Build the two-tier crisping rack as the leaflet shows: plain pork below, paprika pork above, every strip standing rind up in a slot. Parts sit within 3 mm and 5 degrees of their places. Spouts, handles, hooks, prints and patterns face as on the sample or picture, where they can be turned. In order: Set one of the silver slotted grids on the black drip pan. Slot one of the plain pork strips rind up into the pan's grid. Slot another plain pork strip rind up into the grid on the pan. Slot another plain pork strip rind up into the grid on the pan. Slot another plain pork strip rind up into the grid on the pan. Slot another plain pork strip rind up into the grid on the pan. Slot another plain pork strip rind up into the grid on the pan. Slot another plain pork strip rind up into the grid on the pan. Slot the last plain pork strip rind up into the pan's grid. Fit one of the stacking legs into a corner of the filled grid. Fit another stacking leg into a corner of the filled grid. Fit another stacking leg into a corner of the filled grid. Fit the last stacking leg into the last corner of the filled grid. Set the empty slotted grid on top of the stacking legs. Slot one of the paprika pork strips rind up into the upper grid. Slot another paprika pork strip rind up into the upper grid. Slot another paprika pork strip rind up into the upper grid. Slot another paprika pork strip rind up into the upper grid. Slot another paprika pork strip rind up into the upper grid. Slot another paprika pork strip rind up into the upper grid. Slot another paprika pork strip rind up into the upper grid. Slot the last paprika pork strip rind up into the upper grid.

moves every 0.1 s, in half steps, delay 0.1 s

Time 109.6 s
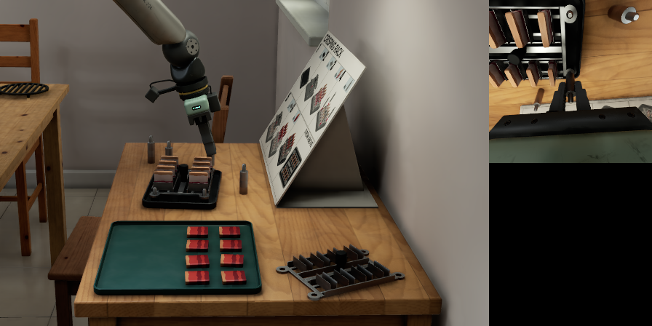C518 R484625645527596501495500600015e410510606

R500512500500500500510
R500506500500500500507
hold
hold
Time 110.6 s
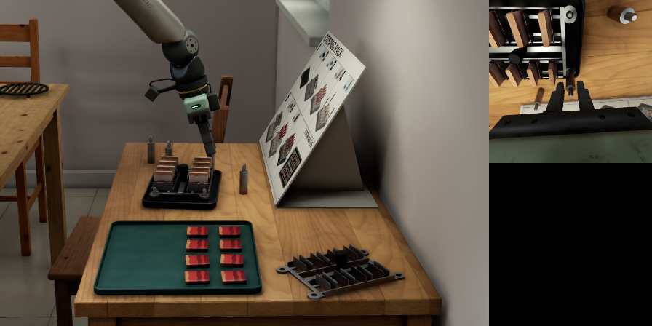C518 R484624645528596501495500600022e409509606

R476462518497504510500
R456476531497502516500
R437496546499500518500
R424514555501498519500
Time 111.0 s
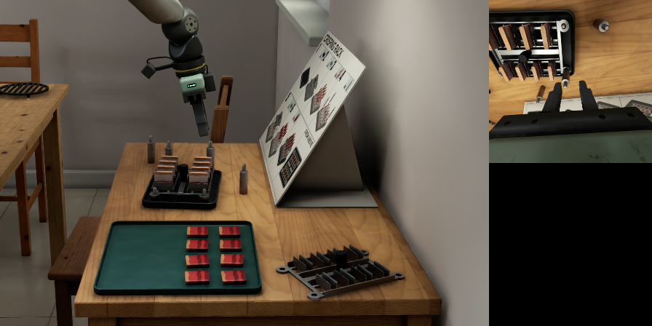C518 R479614649520598499496501600030e406506605

R421528556501498519500
R432532549501498517500
R456530531500498515500
R476524518500500513500
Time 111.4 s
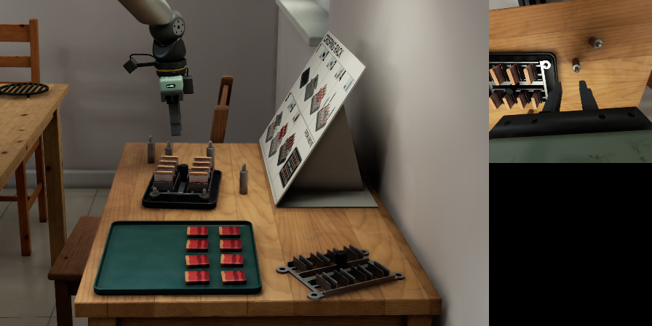C518 R463619660506600500495500600030e405507610

R491516508500500508500
hold
hold
hold
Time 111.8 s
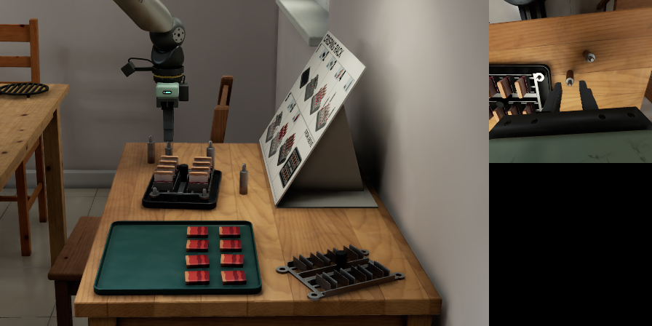C518 R459623663500600500494500600030e407510612

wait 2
R501520498
R501542498
R501544498
R499534498
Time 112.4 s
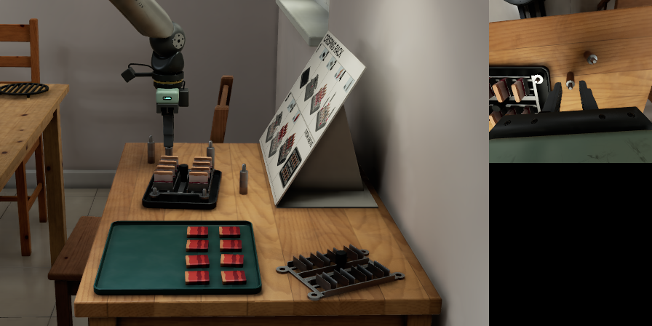C518 R459626662500600500494500600030e409513612

R500524500
R500516500
R500508500
hold
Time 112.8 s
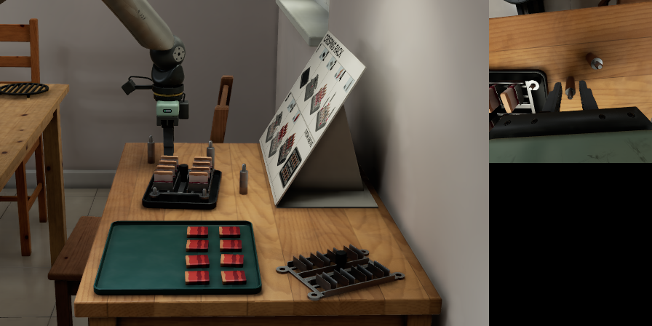C518 R459633662500600500494500600030e411516614

hold
R500500500500500500470
hold
hold
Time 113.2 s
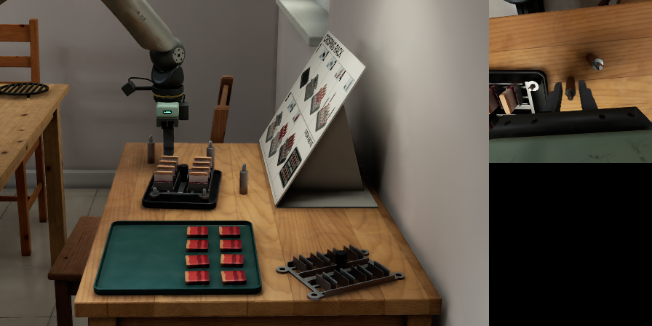C518 R459633662500600500494500600015e411516614

hold
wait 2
R500484500
R501466496e494482484
R500450485
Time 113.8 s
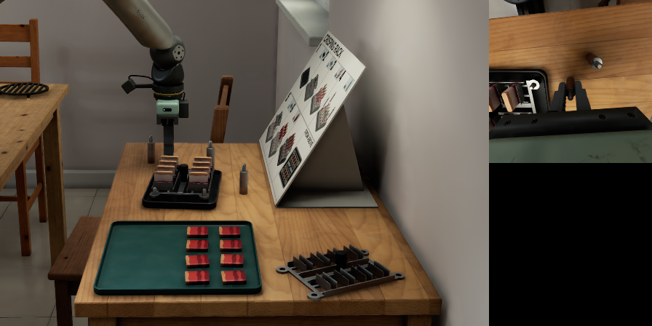C518 R459631662500600500494500600015e410515614

R498438470
R498436456
R500446442
R500466444
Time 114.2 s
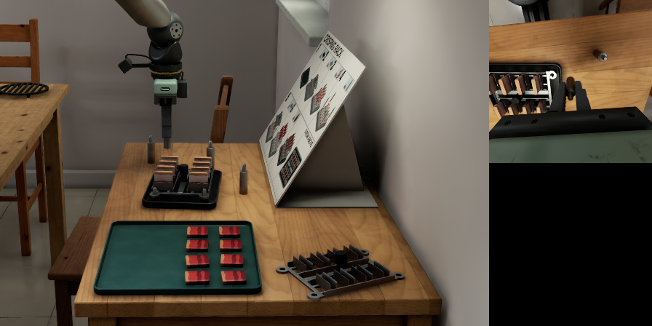C518 R459618654500600500494500600015e406506607

R498484456
R500502471
R501512484
R500512494
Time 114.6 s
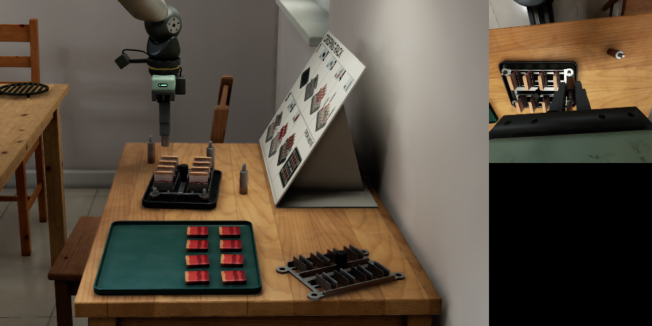C518 R459615646500600500494500600015e404501600

hold
hold
hold
R500516500
R499534502
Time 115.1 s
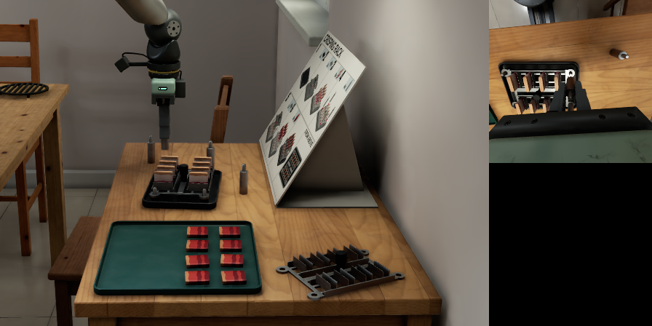C518 R459617645500600500494500600015e404502600

R499538502
R500530500
R500522500
R500518500
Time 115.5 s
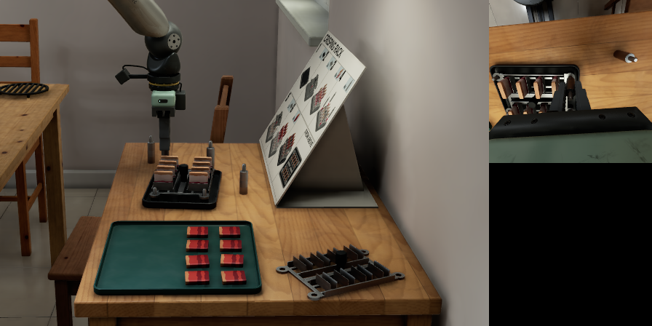C518 R459624645500600500494500600015e407505602

R500516500
R500512500500500500510
R500506500500500500507
hold
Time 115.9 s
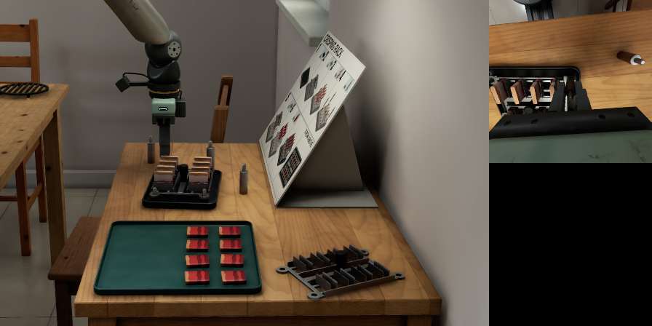C518 R459628646500600500494500600024e408507603

hold
hold
hold
hold
hold
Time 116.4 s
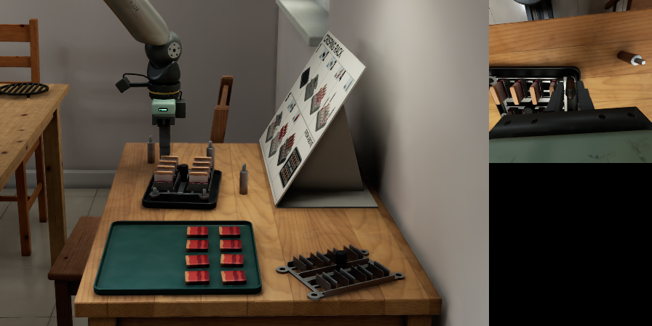C518 R459628646500600500494500600022e409507603

hold
R500480500
R500460500
R498448501
R496450507500502500508
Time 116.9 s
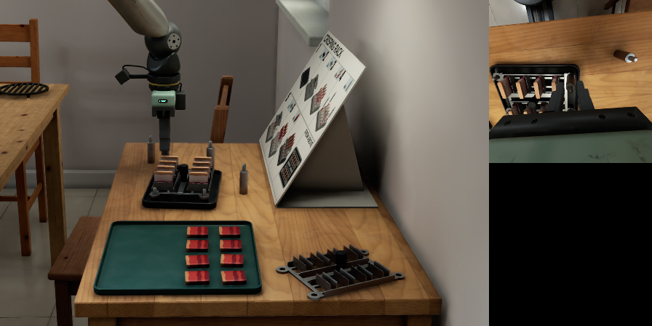C518 R459622645500600500494500600022e407505602

R491460524501504498500
R483476545
R472496569500498500500
R465512584499494502500
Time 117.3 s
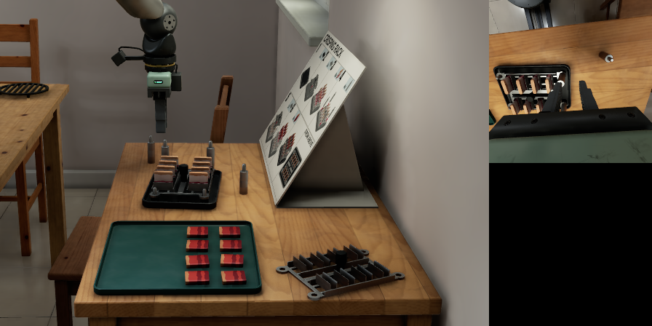C518 R456614653501600500496500600030e402501603

R466524582
R471530571500498500500
R480530548
R488526528500502500500
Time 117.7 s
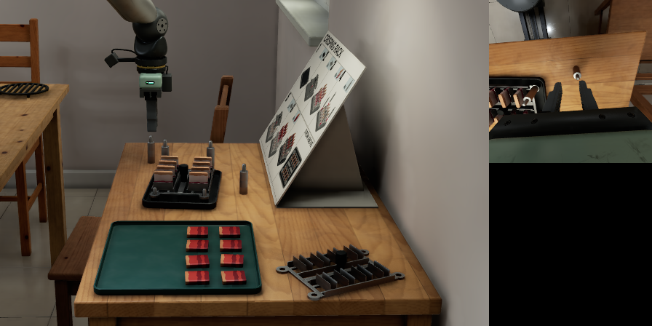C518 R449620670500600500493500600030e402506614

R496514513
hold
hold
hold
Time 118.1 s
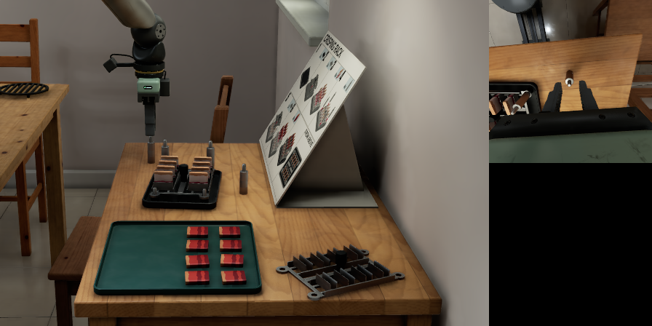C518 R448623672500600500494501600030e402509617

hold
R501522498e513512498
R501542496e518522503
R501544498
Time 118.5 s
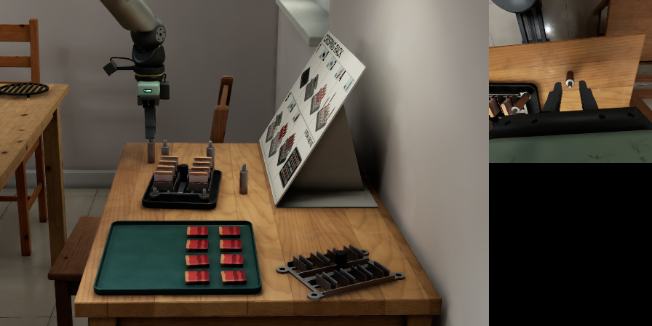C518 R448626672500600500494500600030e404510617

R500534500
R500524500
R500516500
R500508500
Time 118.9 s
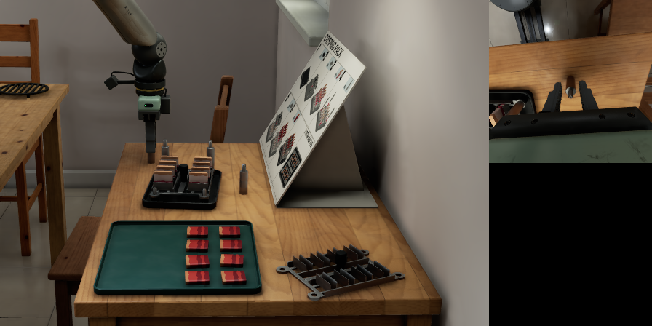C518 R448632672500600500494500600030e406514619

R500502500
hold
R500500500500500500470
R500500500
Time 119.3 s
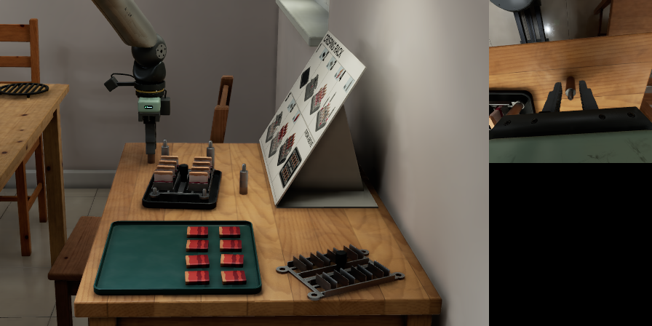C518 R448633672500600500494500600030e406514619

hold
hold
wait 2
R499482498
R497464489
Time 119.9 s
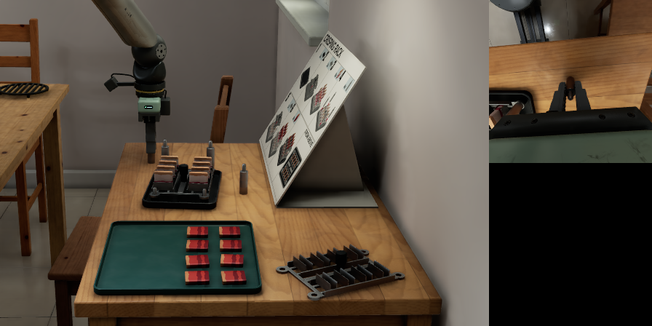C518 R448633672500600500494500600015e406514619

R494454465
R491452439
R491456416
R495462403
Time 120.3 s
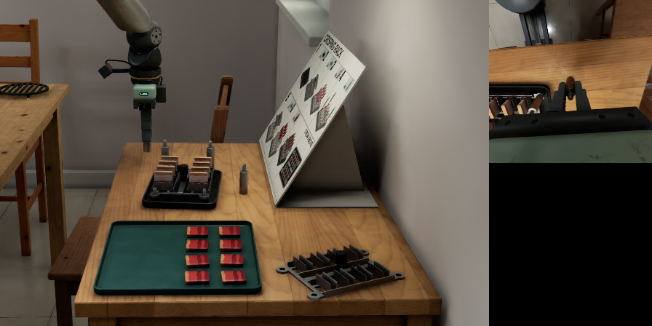C518 R447623662501600500494500600015e402506612

R500470398
R505474397
R511478397
R520482395
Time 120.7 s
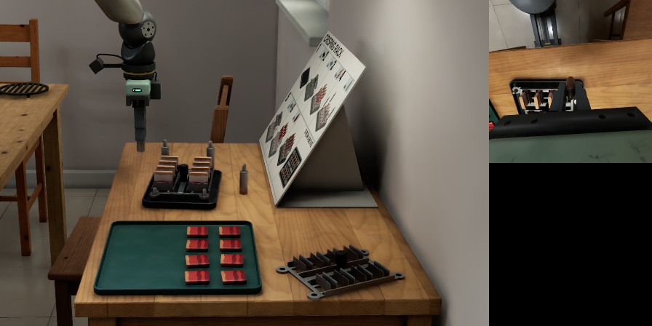C518 R446617642500600500494500600015e397496598

R528488396
R531492401
R534498410
R534504420
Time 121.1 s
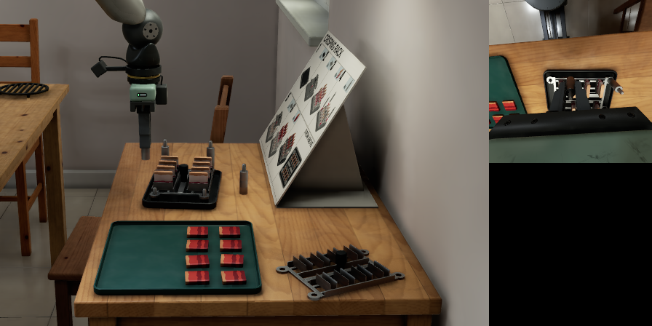C518 R453614616500600500494500600015e396492587

R527512443
R518516468
R508512486
hold
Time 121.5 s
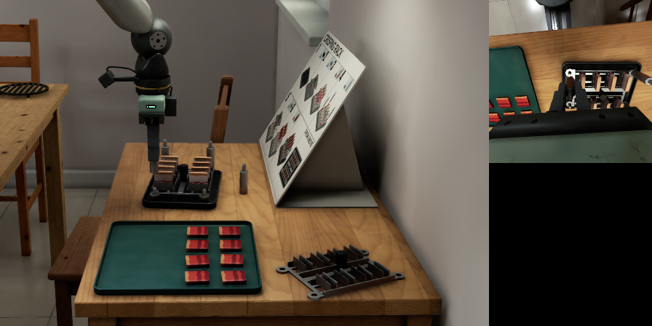C518 R458616606500600500494500600015e399494581

hold
hold
R499516502e512508495
R499532502
R500536500
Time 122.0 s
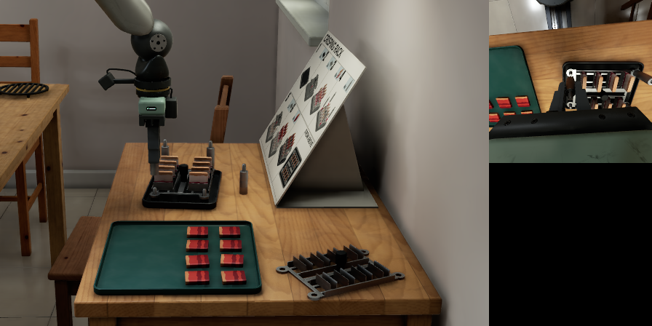C518 R458618605500600500494500600015e400494580

R498530499
R500522500
R500518500
R500514500
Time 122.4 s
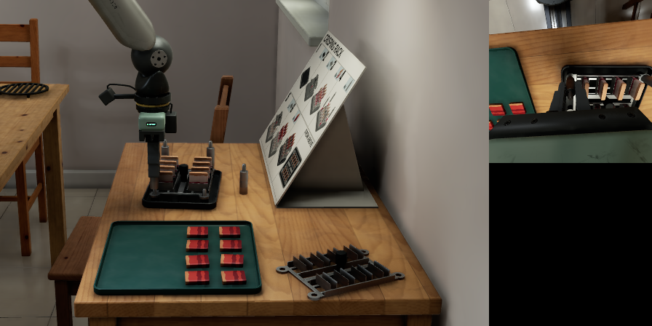C518 R458625605500600500494500600015e404498581

R500512500500500500510
R500506500500500500507
hold
hold
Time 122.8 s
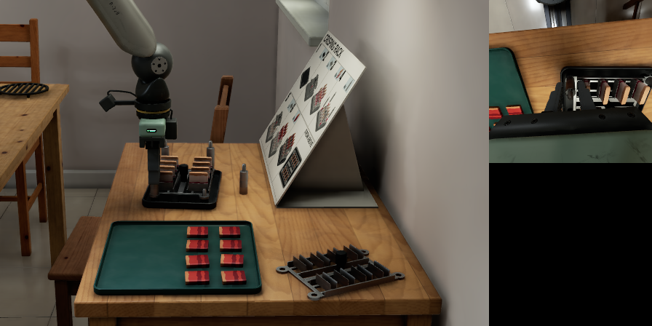C518 R458628605500600500494500600023e405499581

hold
hold
R500482500
R500464500
R500454500
